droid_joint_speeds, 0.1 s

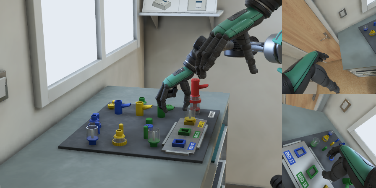R joints 83 67 -72 129 -122 79 -122, 465 -191 104, 0 -2 -100, 100 6 -1, 50, tips 15 14 125, 24 79 126, 6 80 126, -10 40 66, -22 39 59. L joints 110 68 -57 116 86 -105 46, 423 266 335, -1 0 -100, -100 -3 1, 96, tips 15 12 123, 21 -106 124, 4 -106 125, -13 -107 122, -28 -104 102. Torso joints 259. Base. Camera 678 1174 553, -7 -96 -28, -100 8 -2

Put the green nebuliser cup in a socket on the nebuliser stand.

[0.01, -0.75, -0.05, -0.89, 0.35, -0.44, -1.19, 0.48, 0.000, 0.000, 0.000, 0.000, 0.000, 0.000, 0.000, 0.000, 0.000, 0.000, 0.000, 0.000, 0.000, 0.000, 0.000, -0.01, -0.01, -0.01, -0.03, -0.02, 0.01, -0.02, 0.00, 0.000, 0.000, 0.000, 0.000, 0.000, 0.000, 0.000, 0.000, 0.000, 0.000, 0.000, 0.000, 0.000, 0.000, 0.000, -0.001, 0.000, 0.000, 0.00]
